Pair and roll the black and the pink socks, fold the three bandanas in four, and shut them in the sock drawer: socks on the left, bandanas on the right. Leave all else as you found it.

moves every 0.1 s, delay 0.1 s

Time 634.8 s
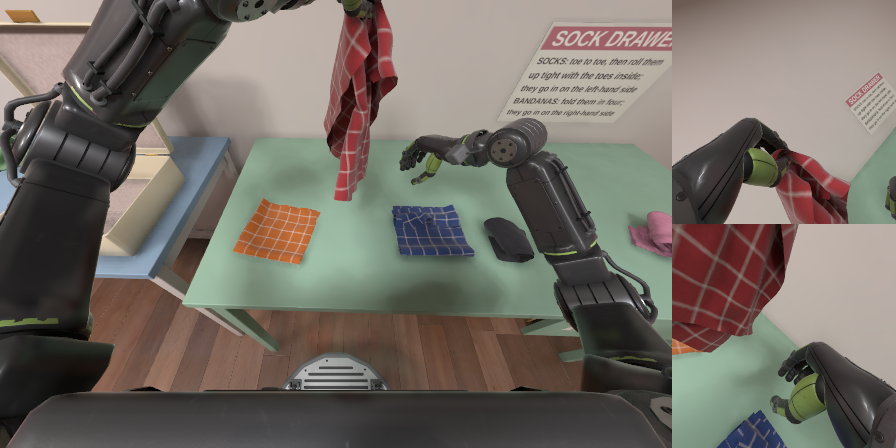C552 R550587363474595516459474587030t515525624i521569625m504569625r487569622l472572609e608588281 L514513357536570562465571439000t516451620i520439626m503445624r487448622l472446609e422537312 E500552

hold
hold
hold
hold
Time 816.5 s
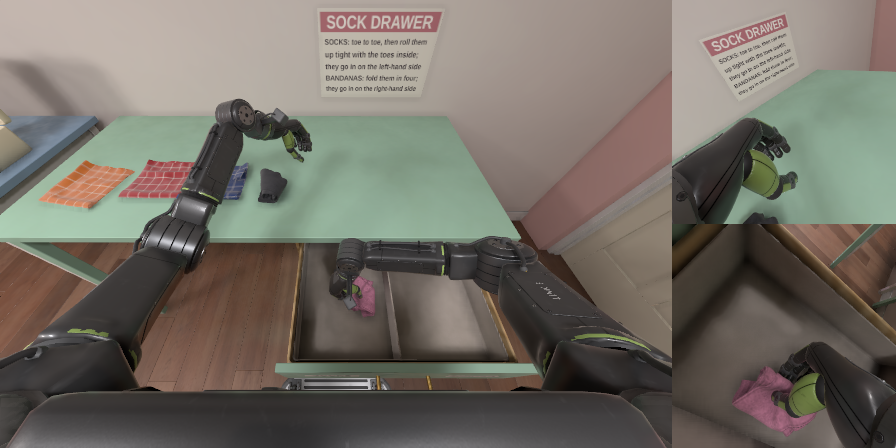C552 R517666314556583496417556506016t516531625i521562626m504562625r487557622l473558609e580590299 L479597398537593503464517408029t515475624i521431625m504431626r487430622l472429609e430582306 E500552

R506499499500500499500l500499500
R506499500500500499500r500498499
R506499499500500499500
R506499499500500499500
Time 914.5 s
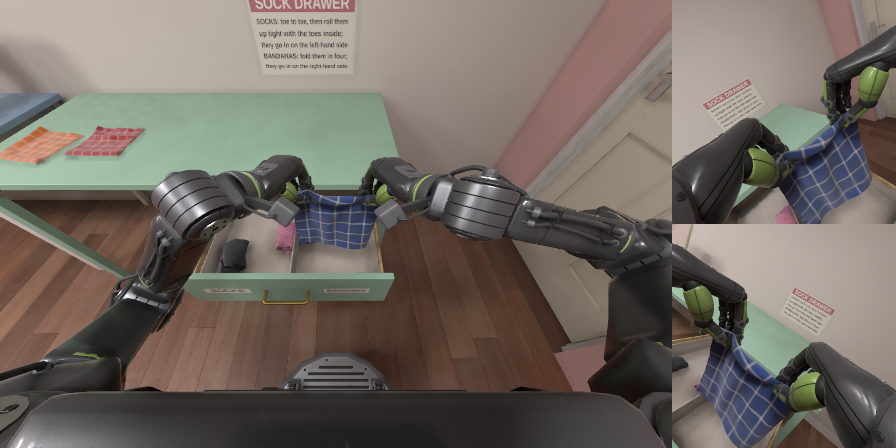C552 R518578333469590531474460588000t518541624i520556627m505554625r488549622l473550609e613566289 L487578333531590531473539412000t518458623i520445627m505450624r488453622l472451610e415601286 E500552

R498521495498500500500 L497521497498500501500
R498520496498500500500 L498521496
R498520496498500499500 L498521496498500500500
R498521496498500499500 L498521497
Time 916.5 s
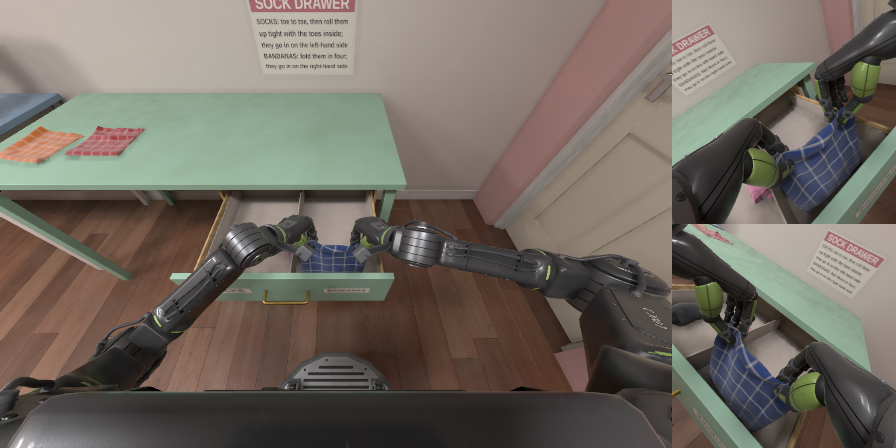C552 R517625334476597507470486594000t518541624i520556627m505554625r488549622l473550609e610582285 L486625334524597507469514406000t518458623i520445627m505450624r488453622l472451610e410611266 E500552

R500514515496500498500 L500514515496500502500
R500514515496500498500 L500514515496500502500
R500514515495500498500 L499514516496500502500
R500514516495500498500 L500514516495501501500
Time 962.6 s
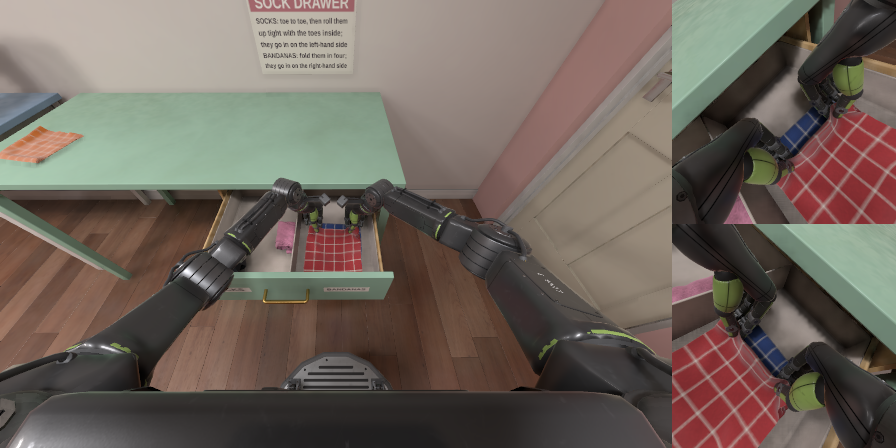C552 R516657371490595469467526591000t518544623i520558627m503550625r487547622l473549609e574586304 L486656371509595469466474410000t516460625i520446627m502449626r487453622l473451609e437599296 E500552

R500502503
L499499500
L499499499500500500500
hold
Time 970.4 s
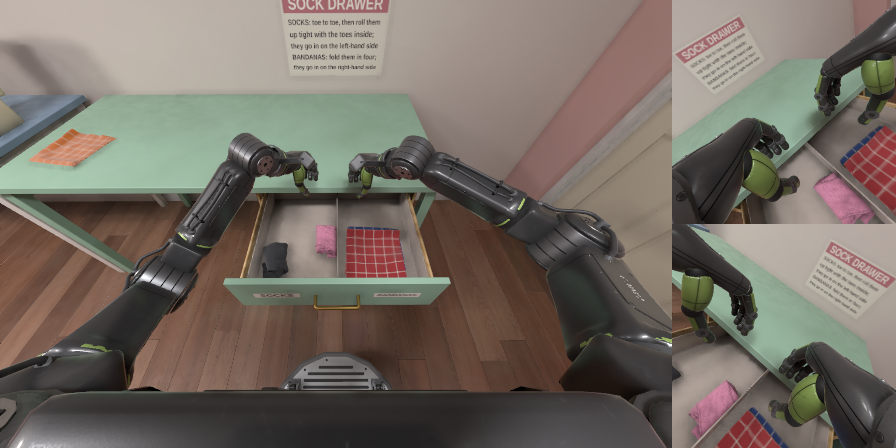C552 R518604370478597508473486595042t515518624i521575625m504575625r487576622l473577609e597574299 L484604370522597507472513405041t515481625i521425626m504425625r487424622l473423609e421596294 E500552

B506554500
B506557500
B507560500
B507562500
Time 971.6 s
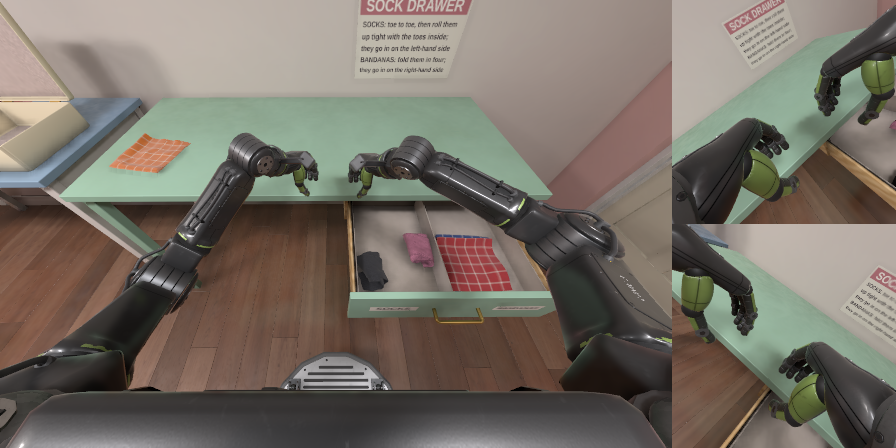C552 R518604370478597508473486595042t515518624i521575625m504575625r487576622l473577609e594574300 L485604370522597507472514405041t515481625i521425626m504425625r487424622l473423609e418596294 E500552

B508572500
B508572500
B508572500
B508572500
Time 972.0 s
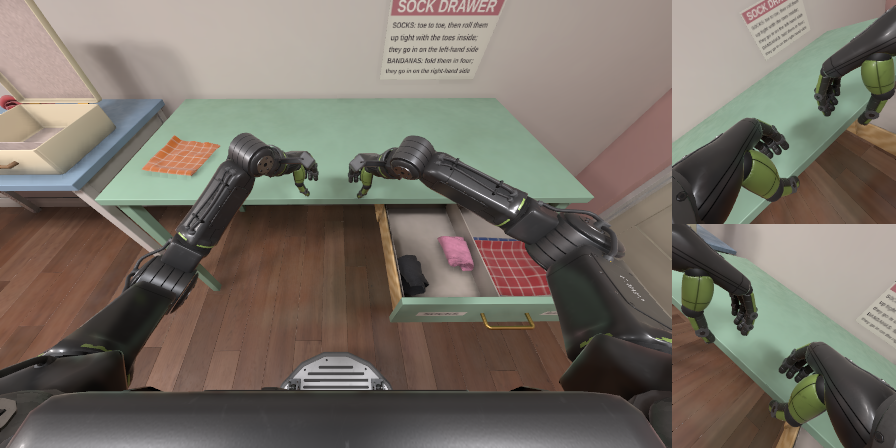C552 R518604370478597508473486595042t515518624i521575625m504575625r487576622l473577609e593574300 L485604370522597507472514405041t515481625i521425626m504425625r487424622l473423609e417596294 E500552

B508572500
B508571500
B508570499
B508569499
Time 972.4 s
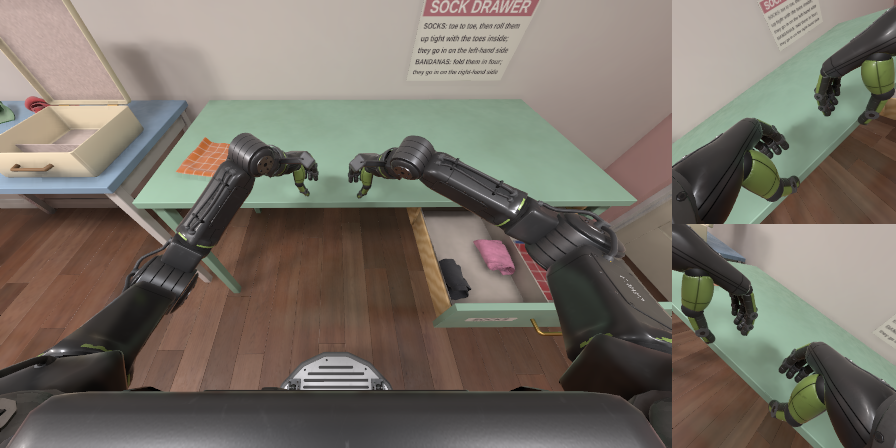C552 R518604370478597508473486595042t515518624i521575625m504575625r487576622l473577609e598574299 L485604370522597507472514405041t515481625i521425626m504425625r487424622l473423609e422596294 E500552

B508567500
B508566500
B507564500
B507563500
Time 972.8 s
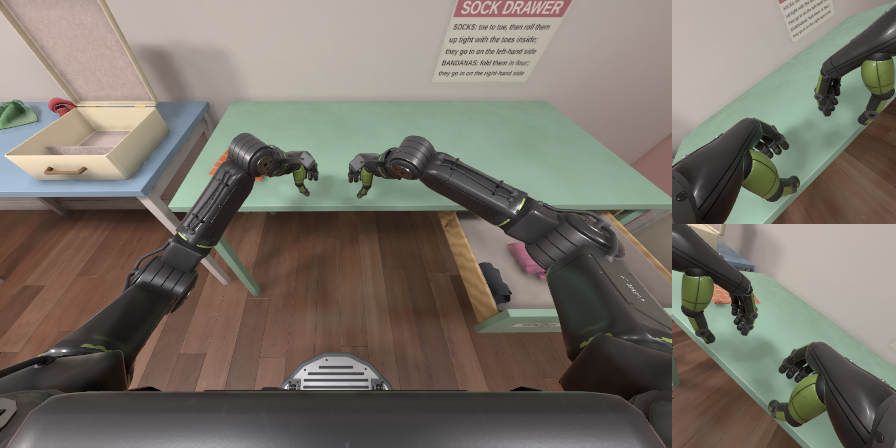C552 R518604370478597508473486595042t515518624i521575625m504575625r487576622l473577609e598574299 L485604370522597507472514405041t515481625i521425626m504425625r487424622l473423609e422596294 E500552

B507560500
B507558500
B506556500
B506553499
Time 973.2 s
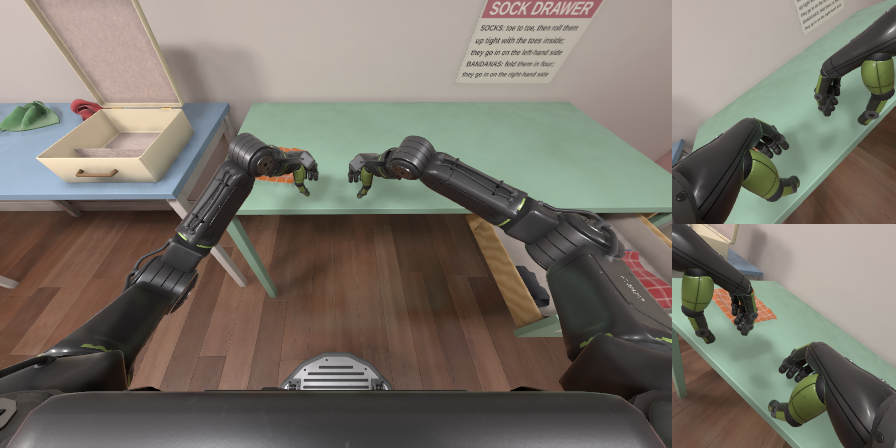C552 R518604370478597508473486595042t515518624i521575625m504575625r487576622l473577609e595574300 L485604370523597507472514405041t515481625i521425626m504425625r487424622l473423609e419596294 E500552

B506550499
B505548500
B505545500
B505541500
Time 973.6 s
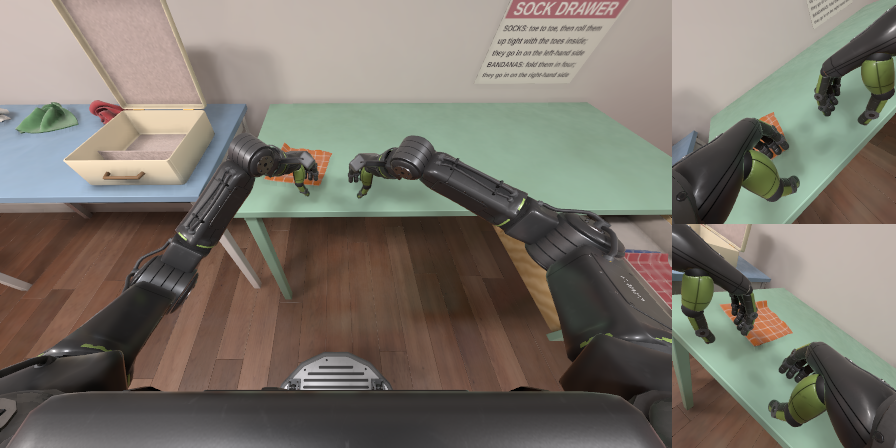C552 R518604370478597508473486595042t515518624i521575625m504575625r487576622l473577609e598574299 L485604370522597507472514405041t515481625i521425626m504425625r487424622l473423609e422596294 E500552

B504538500
B504535500
B504531500
B503527500
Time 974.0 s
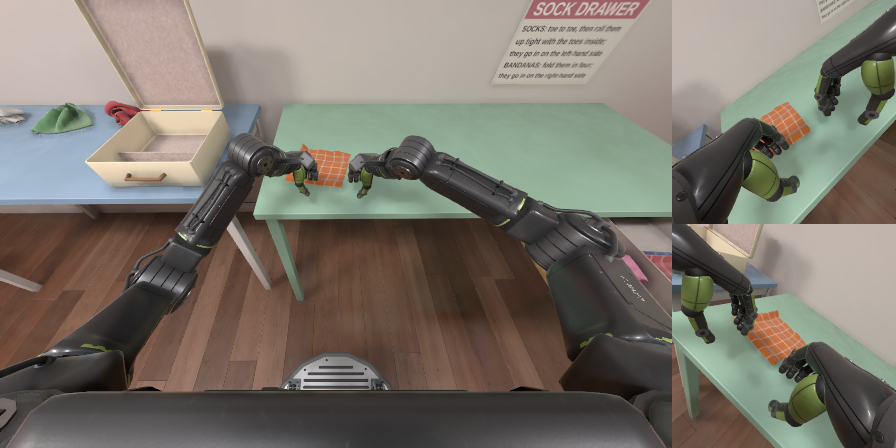C552 R518604370478597508473486595042t515518624i521575625m504575625r487576622l473577609e598574299 L485604370523597507472514405041t515481625i521425626m504425625r487424622l473423609e422596294 E500552

B502524500
B502521500
B502517500
B502512500
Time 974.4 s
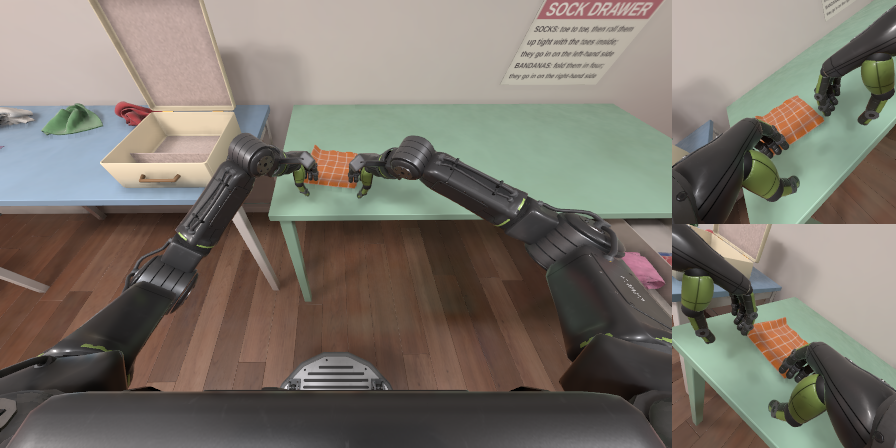C552 R518604370478597508473486595042t515518624i521575625m504575625r487576622l473577609e598574299 L485604370522597507472514405041t515481625i521425626m504425625r487424622l473423609e422596294 E500552

B501509500
hold
hold
hold
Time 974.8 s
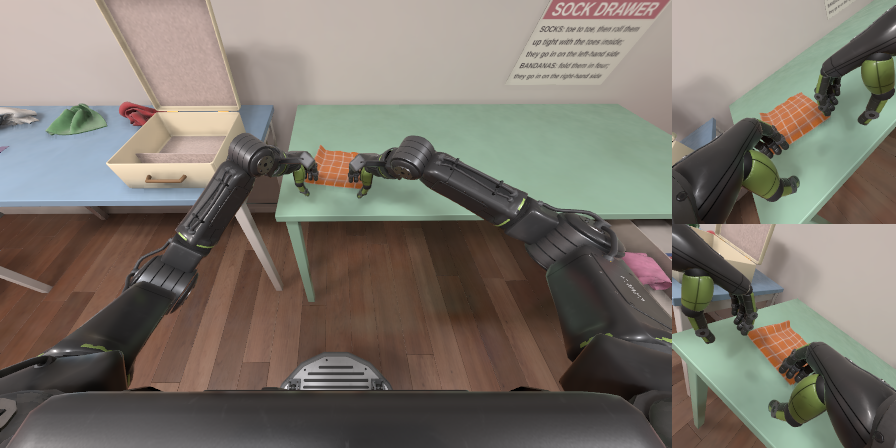C552 R518604370478597508473486595042t515518624i521575625m504575625r487576622l473577609e598574299 L485604370523597507472513405041t515481625i521425626m504425625r487424622l473423609e422596294 E500552

hold
hold
hold
R499500502499501500500 L499500503500501500500
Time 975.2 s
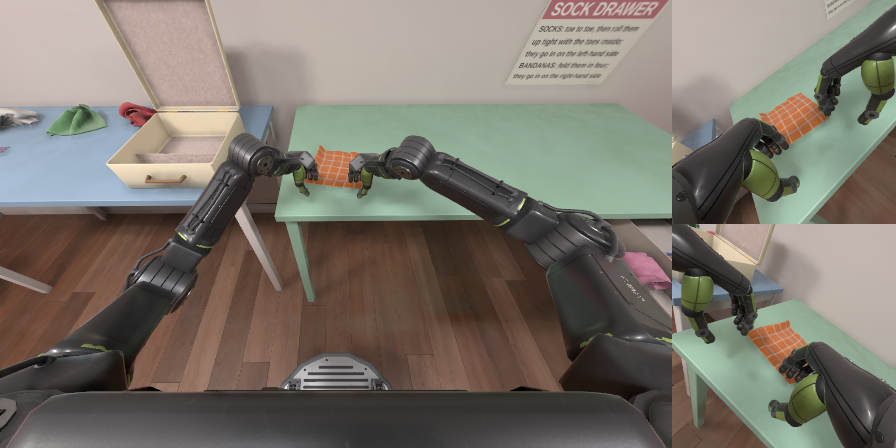C552 R518604370478597508473486595042t515518624i521575625m504575625r487576622l473577609e597574300 L484604370522597507472513405041t515481625i521425626m504425625r487424622l473423609e421596294 E500552

R499501506499502500500 L499501508499502500500
R498503511498503499500 L500503516498503501500
R497505516497504499500m500501500r500501500l500501500 L499505522497504502500t500501500m500499500r500499500l500499500
R497506518496505499500 L499506524496504501500
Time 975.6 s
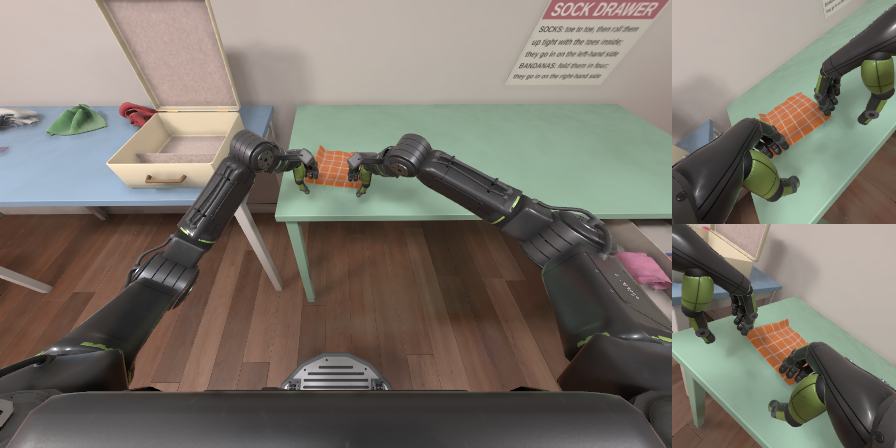C552 R517605373479597507475488596042t515518624i521575625m504575625r487576622l473577609e595574301 L484605374522597505469512406041t515481625i521425626m504425625r487424622l473423609e423595296 E500552

R498506518496505499500t500499500i500501500 L499506525497504501500i500499500
R498506517496505499500 L499506524497505501500
R498507517496505499500 L499506524497504501500
R499509518495504499500 L500508523496503502500
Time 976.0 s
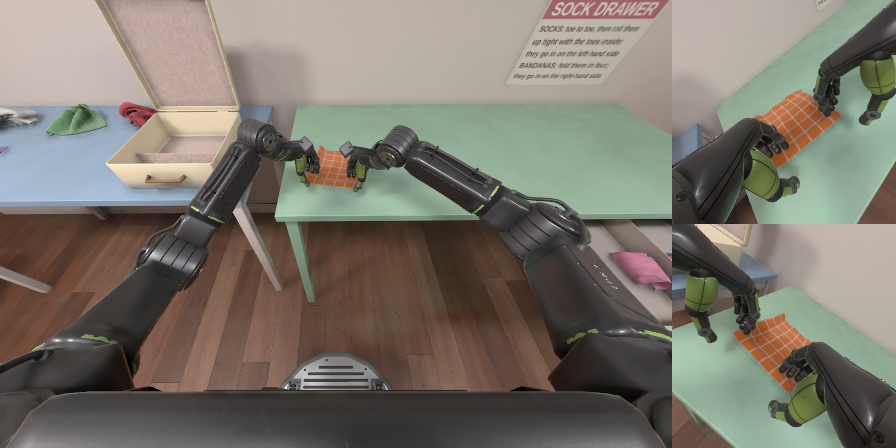C552 R516608381480598502482495598043t515518624i521576625m504576625r487576622l473578609e587573305 L484608385520598497462505408043t515482625i521424626m504424625r487424621l473422609e428588302 E500552

R500512519494504499500 L501512521495503503500
R500515515494503499500 L502516516495503503500
R500517510495502499500 L501519511495501503500
R500513504 L500516504497500502500
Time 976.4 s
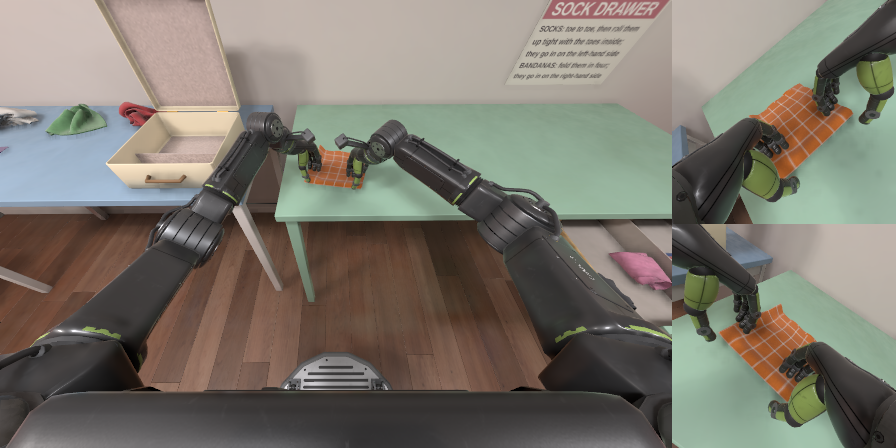C552 R516613388481598495488503599044t515518624i521576625m504576625r487576622l473578609e578572309 L484613393517598490458498409043t515482625i521424626m504424625r487424621l473422609e438579309 E500552

R500509500 L500510500
R501504499500500500500 L500505498
hold
hold
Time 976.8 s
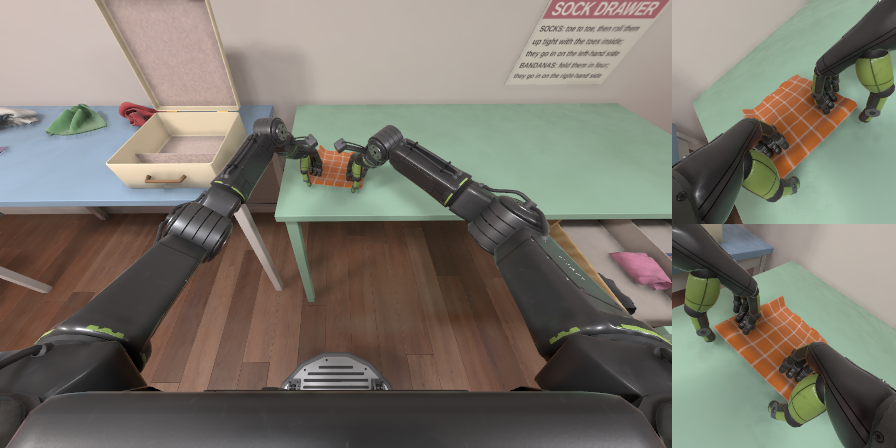C552 R516619390482598491489507599044t515518624i521576625m504576625r487576622l473578609e576573309 L484620395514598486457493410043t515482625i521424626m504424625r487424621l473422609e441578310 E500552

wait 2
R499501498 L500500498
R499502498 L500501498
L500502498
R500502498
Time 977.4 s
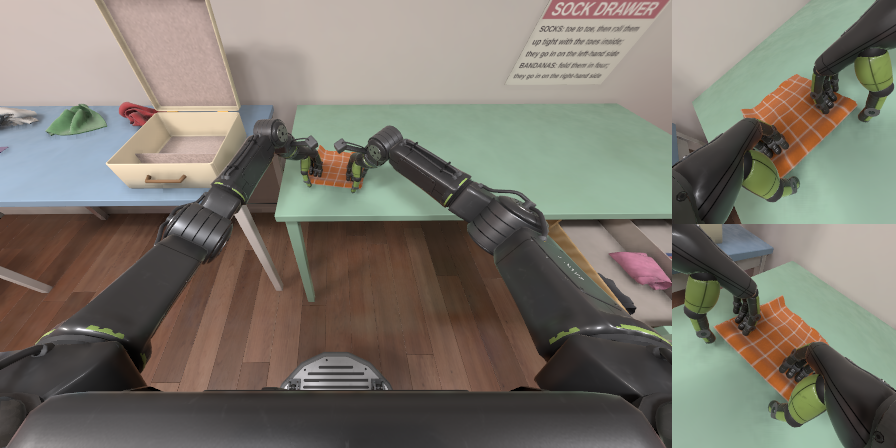C552 R516619390482598491489507599044t515518624i521576625m504576625r487576622l473578609e575573309 L484620395514598486457493410043t515482625i521424626m504424625r487424621l473422609e441578310 E500552

L501501498
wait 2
Rr501501500 Lm501500501r501500500
hold
R500503498498500500500 L500502498498501500500m501499501
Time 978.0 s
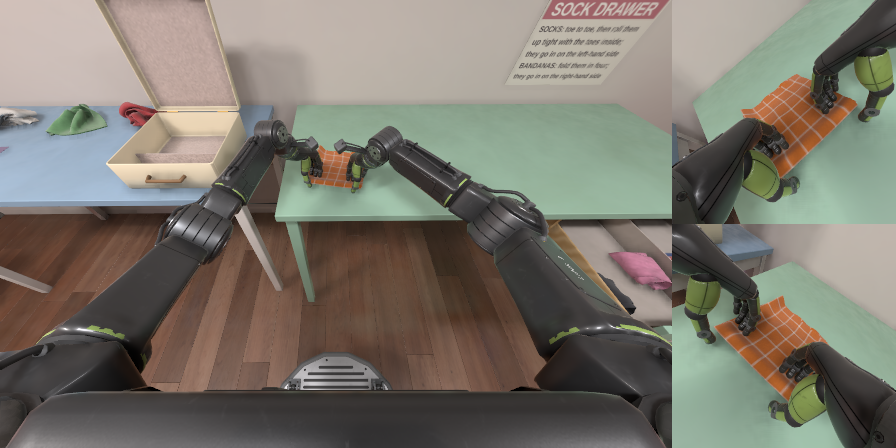C552 R516619390482598492489506599043t515518624i521576625m504576625r488576621l473578609e575574309 L485621395514598487458494410043t515482625i521424626m504424625r488424621l473422609e441579310 E500552

Rr500501500
hold
R500502497 L500502496r499499500
R500503493499499500500m500501501 L500502492499499500500
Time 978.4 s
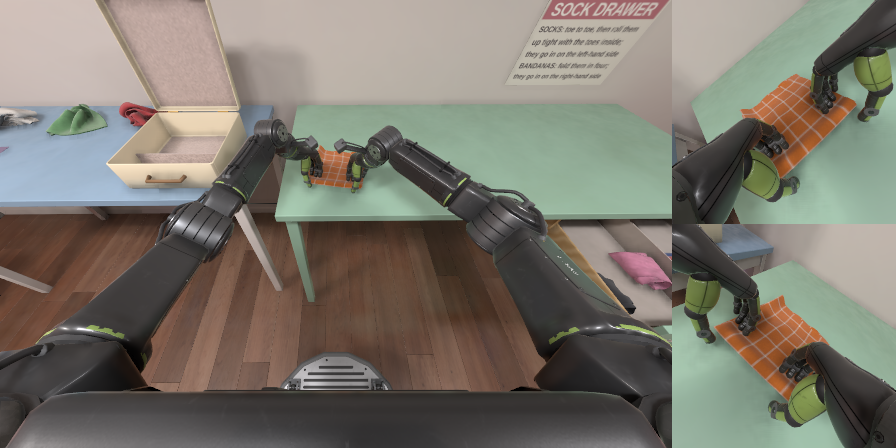C552 R516619390482598491489507599044t515518624i521576625m504576625r488577621l473578609e575573309 L485621396514598486457493410043t515482625i521424626m505425625r488424621l473422609e442578310 E500552

R501503489r499501501 L500502487m499499501
R501502484499498500500 L499502482499498500500
R501502482499498500500r499500501 L499502480499498501500
R501502481499498500500r500499500 L499502479499498501500
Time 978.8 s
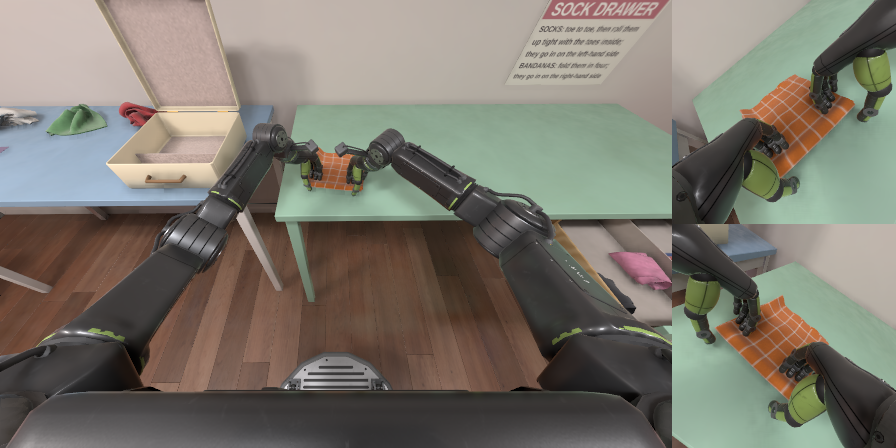C552 R517619387482598491487506599044t515518624i521576625m504577626r487578622l473578609e578575308 L485620391515598486459493409044t515482625i521424626m504423626r487423621l473422609e437583307 E500552

R501502481498498500500m499499500 L499501479499498500500
R501502482498498500500 L500501479499498500500
R500502482499497500500r500499500 L500501480498498500500m500501500
R501502482m500499500 L500501480498498500500
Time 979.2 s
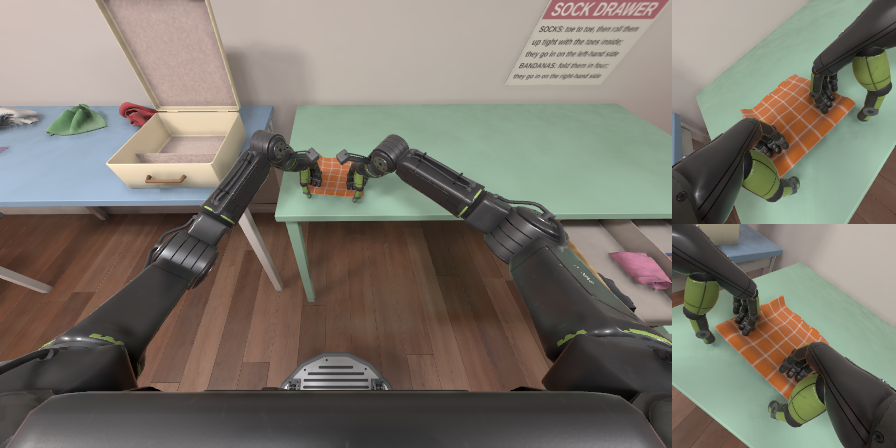C552 R517619379483598490483507598044t515518624i521576625m503577625r487577622l473578609e583576306 L485620382515598487462494408044t515482625i521424626m504423626r487423621l473422609e432589303 E500552

R501501482498498500500r500498500 L499501480499498500500
R501501482498498500500 L500501480499498500500
R500501482499498500500m500499500 L499500480499498500500m501501500
R500501482499498500500 L500500479499498500500
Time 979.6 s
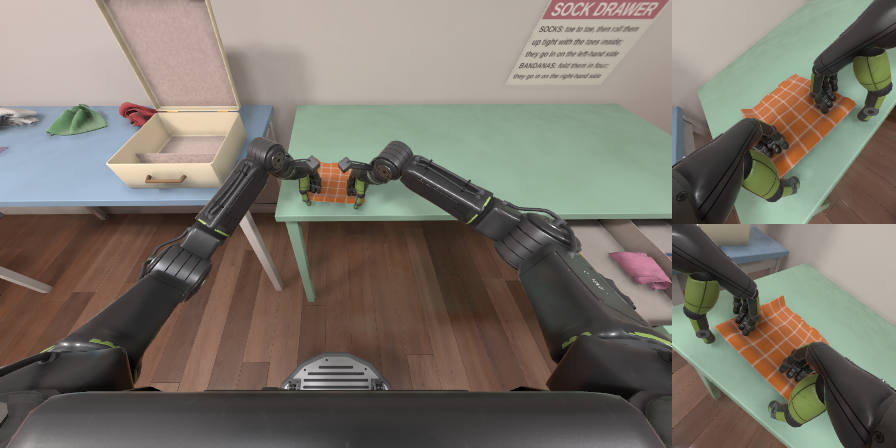C552 R517619372483598490480507598044t515518624i521576625m504576625r487576622l473578609e588578303 L485620374516598487465493407043t515482625i521424626m504423626r487423621l473422609e428594298 E500552

R500501482499497500500 L500501480499498500500
R501501482m501500500 L500500480499498501500m500501500
R501501482499498500500 L500500480499498501500m500501500
R501501482499498500500 L500500480499498500500
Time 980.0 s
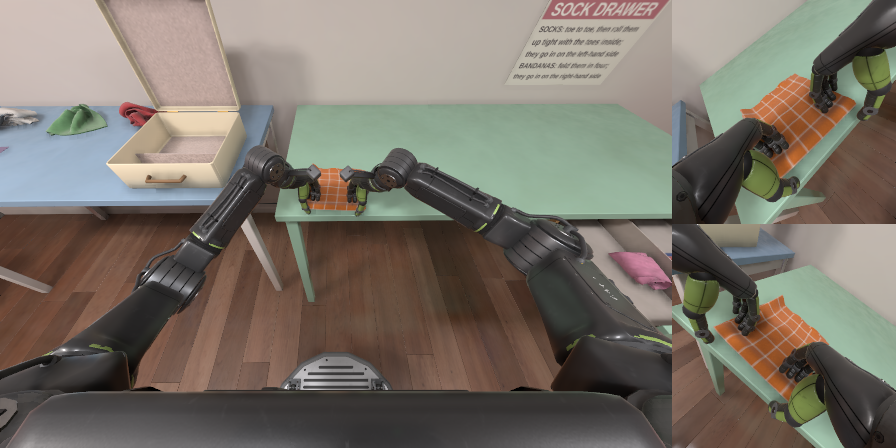C552 R517619366483598489477507597043t515518624i521576625m504576625r488576622l473578609e592579301 L485620367516598487467493406043t515482625i521424626m505424625r487423621l473422609e425598294 E500552

R501501482499498500500 L499500481499498500500
R500501482499498500500r499500500 L500500481500498500500m499501500
R500501484499498500500 L500500483500498500500
R501501487499498500500 L500500486499498500500
